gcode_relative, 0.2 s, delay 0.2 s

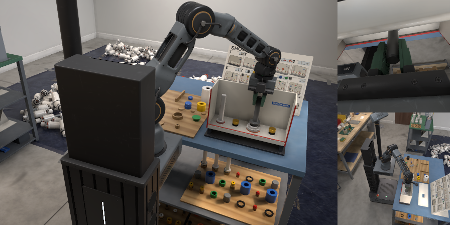R 379 -350 187, 0 -1 -100, -4 -100 1, 20. Base. Camera -730 -365 701, 83 29 -48, 35 -94 3

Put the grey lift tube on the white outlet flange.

G91 G1 X-0.3 Y0.0 Z-4.4 A0.0 B0.0 C0.0 S9.7
